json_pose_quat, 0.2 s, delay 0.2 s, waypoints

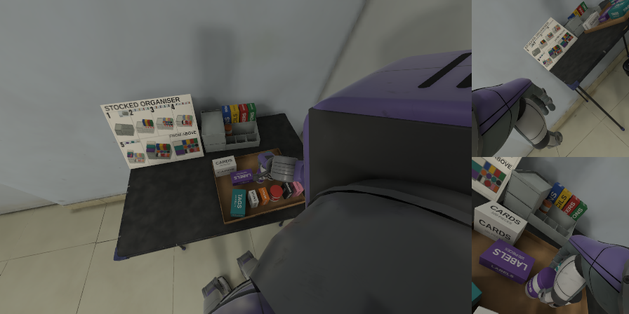R 282 -323 830, -1 0 -100, 90 -44 0, 23, tips 15 19 124, 15 71 125, 6 44 72, -10 40 64. L 176 455 881, 27 3 -96, -81 54 -21, 40, tips 15 -19 124, 24 -74 125, 6 -75 125, -10 -40 66. Base. Head -35 55. Camera 72 -41 1417, 47 -33 -82, -57 -82 0
{"right": {"position": [0.282, -0.323, 0.830], "rotation": [0.001, -0.850, -0.527, 0.003], "gripper": 0.023, "thumb": [0.015, 0.019, 0.124], "index": [0.015, 0.071, 0.125], "middle": [0.006, 0.044, 0.072], "ring": [-0.010, 0.040, 0.064]}, "left": {"position": [0.176, 0.455, 0.881], "rotation": [0.127, -0.476, 0.869, -0.051], "gripper": 0.040, "thumb": [0.015, -0.019, 0.124], "index": [0.024, -0.074, 0.125], "middle": [0.006, -0.075, 0.125], "ring": [-0.010, -0.040, 0.066]}, "base": [0.000, 0.000, 0.000], "head": [-0.610, 0.961]}

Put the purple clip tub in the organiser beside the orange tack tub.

{"right": {"position": [0.282, -0.323, 0.832], "rotation": [-0.002, -0.850, -0.527, -0.002], "gripper": 0.009, "thumb": [0.016, 0.029, 0.123], "index": [0.016, 0.062, 0.124], "middle": [0.007, 0.044, 0.067], "ring": [-0.010, 0.041, 0.059]}, "left": {"position": [0.176, 0.456, 0.881], "rotation": [0.126, -0.476, 0.869, -0.052], "thumb": [0.015, -0.020, 0.124], "index": [0.023, -0.075, 0.125], "middle": [0.006, -0.076, 0.125]}, "base": [-0.001, 0.000, 0.000]}
